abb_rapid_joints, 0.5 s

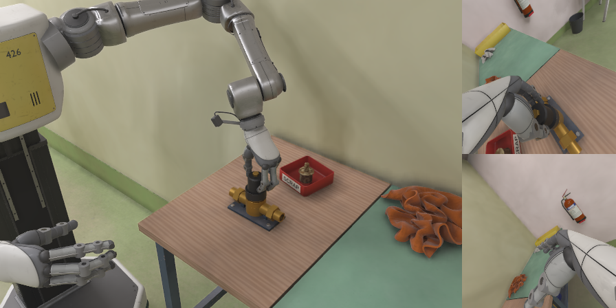R joints 32 35 -15 90 -83 40 -150, 678 -85 1129, -2 98 -18, 99 4 11, 104, tips 9 -10 133, 25 112 135, 7 113 135, -11 113 131. L joints 68 86 -90 97 -97 40 -152, 564 422 916, -21 1 -98, -98 6 21, 42, tips 13 -20 134, 26 -77 135, 7 -78 135, -11 -47 60. Torso joints 754. Base. Camera 1276 -284 1665, -63 55 -55, 67 74 -3
T_ROB_R: MoveAbsJ [32.4,34.6,-15.0,90.0,-83.4,39.5,-150.5], vmax, fine, tool0;
T_ROB_R: g_MoveTo 103.7;
T_ROB_R: Set_thumb [8.8,-9.9,133.1];
T_ROB_R: Set_index [24.9,112.2,134.9];
T_ROB_R: Set_middle [6.5,112.7,135.3];
T_ROB_R: Set_ring [-11.4,113.1,131.3];
T_ROB_L: MoveAbsJ [68.3,86.5,-90.0,97.3,-96.8,40.1,-152.2], vmax, fine, tool0;
T_ROB_L: g_MoveTo 41.6;
T_ROB_L: Set_thumb [13.5,-19.8,134.3];
T_ROB_L: Set_index [26.1,-77.4,135.3];
T_ROB_L: Set_middle [7.0,-77.7,134.5];
T_ROB_L: Set_ring [-10.8,-46.7,60.4];
Set_torso [753.6];
Set_base [0.0,0.0,0.0];

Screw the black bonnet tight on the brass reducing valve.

T_ROB_R: MoveAbsJ [32.3,34.6,-15.0,89.9,-83.3,39.5,-150.6], vmax, fine, tool0;
T_ROB_L: MoveAbsJ [71.6,81.2,-88.3,100.9,-113.3,66.6,-85.6], vmax, fine, tool0;
T_ROB_L: g_MoveTo 49.7;
T_ROB_L: Set_thumb [13.5,-17.3,133.7];
T_ROB_L: Set_index [26.1,-83.6,135.3];
T_ROB_L: Set_middle [7.0,-83.1,134.8];
T_ROB_L: Set_ring [-10.8,-43.4,69.0];
Set_torso [754.4];
